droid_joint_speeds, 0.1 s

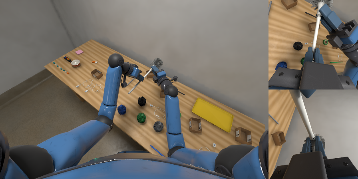R joints -2 3 115 27 -38 -121, 645 -136 1190, 94 31 -13, 8 16 98, 15. L joints -17 28 109 32 -110 3, 552 -44 1194, 20 -58 -79, -58 -72 38, 9. Torso joints 801. Base. Head 0 55. Camera 103 0 1716, 57 0 -82, 0 -100 0

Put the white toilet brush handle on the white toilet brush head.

[0.00, 0.00, 0.00, 0.00, 0.00, 0.00, 1.00, -0.45, -0.04, 0.25, -1.14, -0.07, -0.43, 1.00, 0.000, 0.000, 0.000, 0.00, 0.00, 0.00]
